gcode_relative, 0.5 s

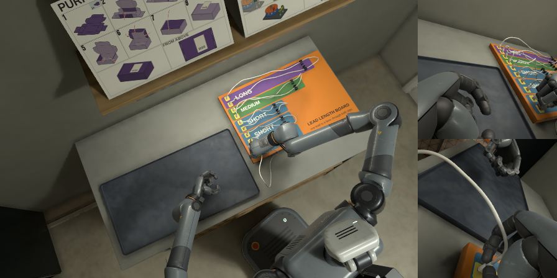R 483 -122 33, 5 7 -100, 40 91 8, 0, tips 15 33 107, 24 49 109, 6 45 64, -14 43 56. L 489 99 87, -38 -76 -53, -92 33 20, 9, tips 17 -28 107, 26 -64 109, 6 -43 74, -13 -41 66. Base. Camera 286 218 1508, 25 -14 -96, -63 -77 -5

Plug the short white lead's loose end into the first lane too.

T1 G91 G1 X-1.5 Y-0.3 Z-2.5
T2 G91 G1 X0.0 Y0.0 Z0.0 A0.0 B0.0 C0.0 S9.5
